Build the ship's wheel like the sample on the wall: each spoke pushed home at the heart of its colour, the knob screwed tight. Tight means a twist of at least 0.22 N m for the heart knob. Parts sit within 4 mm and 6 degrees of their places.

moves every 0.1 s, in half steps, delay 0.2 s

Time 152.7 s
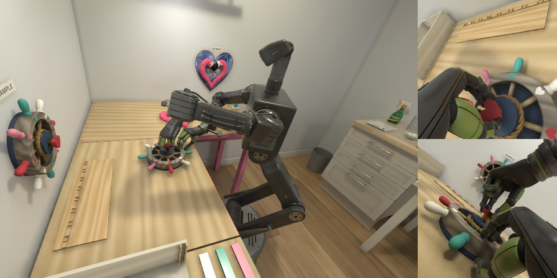C531 R488641459451575455445434449033t515524624i524571626m506573626r490541566l479539560e537606568 L471630440499600501543499590028t515478624i524433626m506436625r490457556l478458551e491556393

Ri500498500m500492499 L502500498
L502502498
Rm500491499 L502506498500504500500
L500504498500530500500
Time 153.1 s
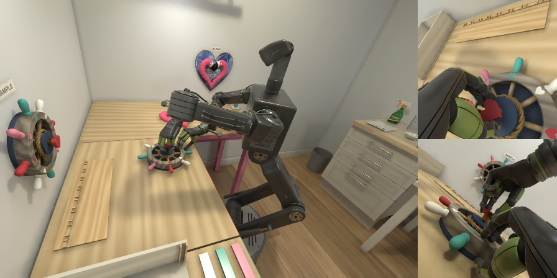C531 R488641459451575455445434448033t515524624i523570625m506573626r490541566l479539560e537606567 L471631440499600501543499590028t515478624i524433626m506436625r490457556l478458551e491556393

L500500498500562500500
Rm500490498 L500500498502588500500t499487497i499510497e518482444
L500500500502604500500t499485497i499511497m500503499
Ri500499500 L502500500500612500500t499484496i499512497e535486411
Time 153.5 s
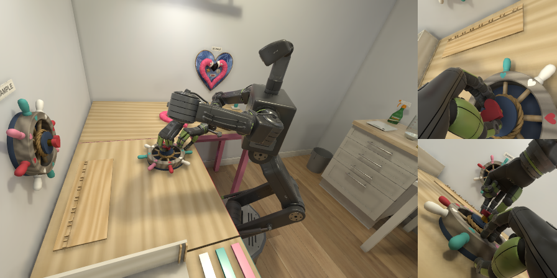C531 R488641459451575455445434449033t515524624i524570625m506572626r490541566l479539560e537606567 L470631440499600502569499572028t517478624i524433626m506437625r490457556l478458551e492556389

Rm499489497 L502500500500614502500t499484496
L504500500500614500500e548502404
L504500498500610500500i497513496
Rm499489497 L502500498500596502500e540496442
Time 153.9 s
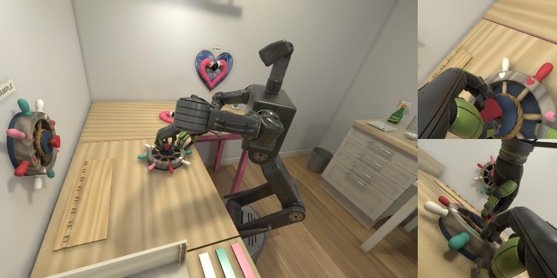C531 R488641459451575455445434449033t515524624i524570625m507572626r490541566l479539560e537607568 L470632441501600502600499498027t516476624i525432626m506437625r490457556l478458551e499553371

Rm499489497 L504500498500580500500
Rm499488497 L504500496500570500500e519470492
L502500496502562500500t499487497i498513496m500504498
L500500496500554500500
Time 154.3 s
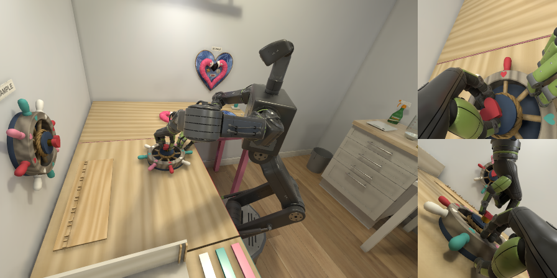C531 R488641459451575455446434448032t515524624i524570625m506572626r490541566l479539560e537606567 L471632441502600500576498436026t516475624i525431626m506436625r490457556l478458551e507552359

Ri500501500 L500500498500548500500e501512492
L500500498500540500500t499488497i497515496e498544482
Rm500487496 L500498496500522500500
Rm500486496
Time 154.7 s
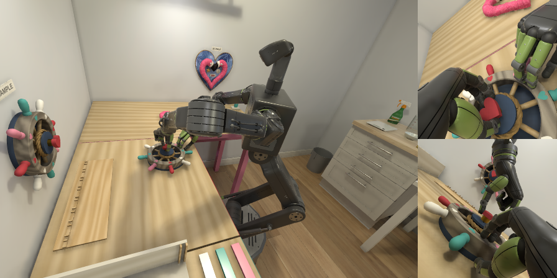C531 R488641459452575455446434448033t515524624i524570625m506572626r490541566l479539560e537606567 L471632442502600500543499410026t515475624i525431626m506436625r490457556l478458551e508551358

hold
Ri500499500
Lt500492498i498510498m500503499
Rm499485496 Lt500498500i500502500m500501500
Lt500502500i500498500m500498500
Lt500504500i500497500m500496500
Rm499485495 L500500498t500507500i499494500m500491500r500500501l500500501
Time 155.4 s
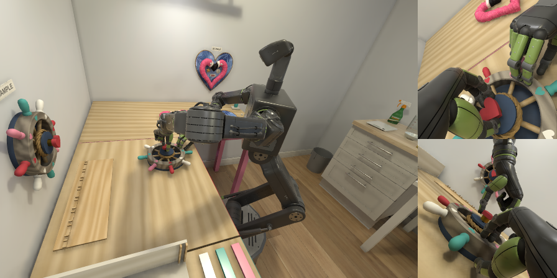C531 R488640459451575455446434448033t515524624i524570625m507572626r490541566l479539560e537606567 L471632441502600500540499409027t516476624i525431626m506436625r490457556l478458551e509552357

Lt500510500i499489499m500483500r500502504l500501503
Rm499485495 Li499489498m500487500r500501503l501503504
Li499495499m500493500r500502506l500501504
Li499500500r500501505l500501503
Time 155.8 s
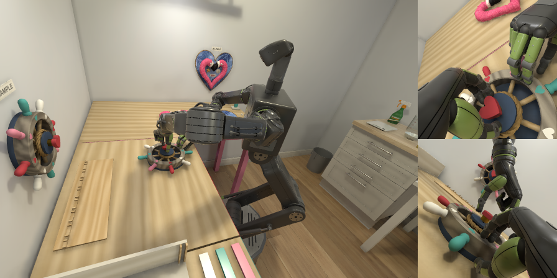C531 R488640459451575455446434448032t515524624i524570625m506571625r490541566l479539560e537606567 L471632441502600500540499409042t515482624i524424626m506427625r490458557l478459552e509552357

Lr500500504
Rm499485495 L494496501r500500502l500500502
L472494497500502504500i500501500r500500502e496522496
L456494499l501500502e490526503
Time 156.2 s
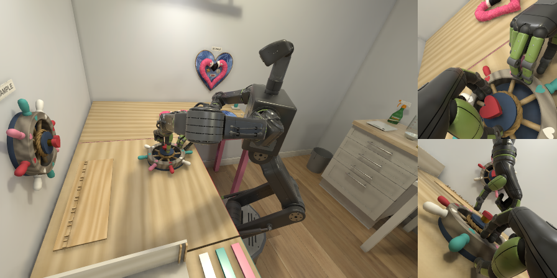C531 R488640459451575455446434448032t515524624i524570625m506571625r490541566l479539560e537606567 L471632441502600500541499409053t515487624i523419625m506419625r490459563l478461556e509552357

Rm500485496 L454496519500500502500r500500502e478518522
Rm500485496 L461496542l500500502e470506539
L480498556l500500502e469496547
L501498552e478488540
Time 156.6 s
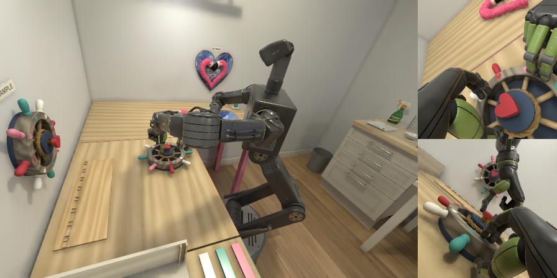C531 R488640459451575455446434448032t515524624i524570625m506570625r490541566l479539560e537606567 L463631442501600500540500408052t515487624i523420625m506420625r490459565l479461558e506556359

L520498524
L528498501
L530498499e507502487
L532500505e503510490
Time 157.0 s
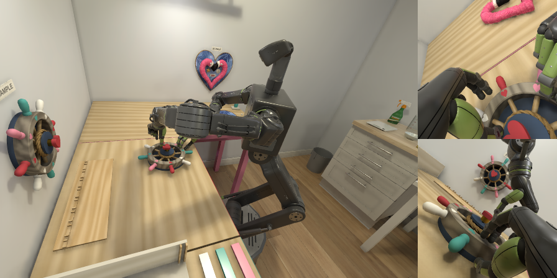C531 R488640459451575455446434448032t515524624i524570625m506571625r490541566l479539560e537606567 L462631451501600499540499408052t515487624i523420625m506420625r490459566l478461560e501554367

L530502505
L530502501t506505501
Rm499486497 L531502493t508507501
L528502485t510510502
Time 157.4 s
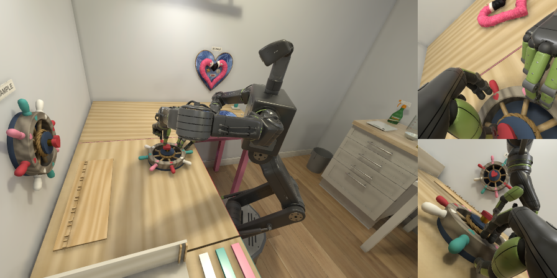C531 R488640459451575455446434448031t515524624i524570625m506569625r490541566l479539560e537606567 L466631452499600500539500408047t509482623i523420625m506420625r490459566l479461560e502555365

Rm499487497 L522504478t510514502
L515504471t510518502
L503506466t506522501
L493506467t500524501
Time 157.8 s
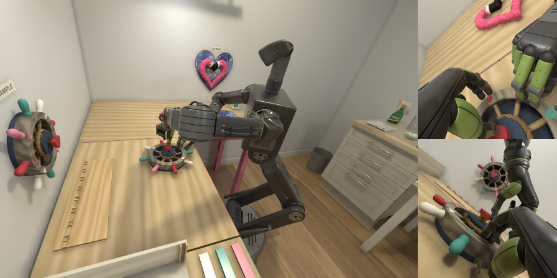C531 R489640459451575455446434448031t515524624i524570625m506570625r490541566l479539560e537606567 L471630451499600500539501408040t515474623i523420625m506420625r490459566l479461560e504554362

L483506472t496523500
L474504479t490515499
Rm500488497 L473502493t490505499
L475500505t492498500
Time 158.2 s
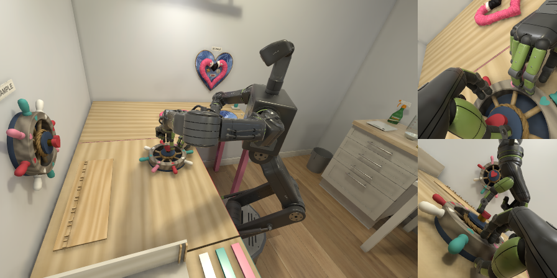C531 R489640459451575455446434448031t515524624i524570625m506569625r490541566l479539560e537606567 L471631445500600500540500408061t526495625i523420625m506420625r490459566l479461560e507556358

Rm500490498 L480498514t492492500
L486498521t495490500e486494523
Rm500491498 L494498523t497489500
L500498522t500490500
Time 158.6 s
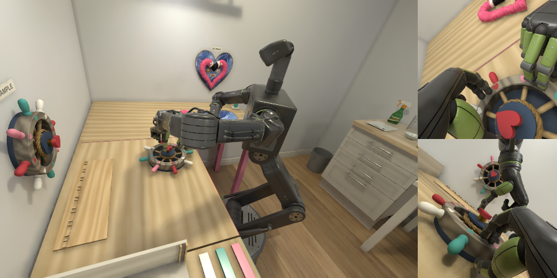C531 R488640459451575455446434448031t515524624i524570625m506568624r490541566l479539560e537606567 L465631445500600500540500408066t515500624i523420625m506420625r490459566l479461560e505557360

Rm500491498 L510500521t502493500
L516500518t503496500
Rm500492499 L523498512t504498501
L527498507t506499501
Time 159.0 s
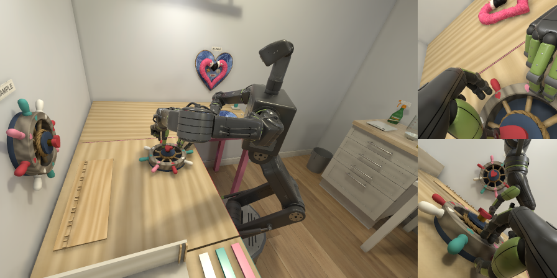C531 R488640459451575455446434449031t515524624i524570625m507569625r490541566l479539560e537606567 L465631450500600500540500408054t511488624i523420625m506420625r490459566l479461560e502556364

L528500497t506501501
Rm499493499 L526500487t507503501
L520502478t506506501
L513504473t505510501
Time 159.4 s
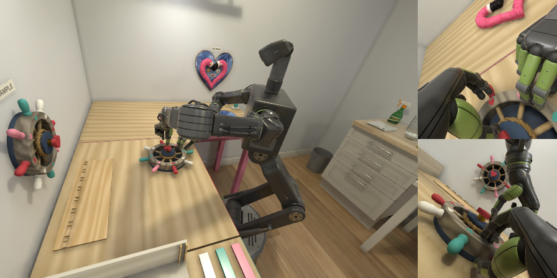C531 R488640459451575455446434449031t515524624i524570625m507569625r490541566l479539560e537606568 L469631452500600500539500408046t513481624i523420625m506420625r490459566l479461560e503554364

Rm499492499 L503504468t501513501e515518473
L493504467t497516501e515520471
L483504470t493517500
Rm499490498 L476504475t488517500
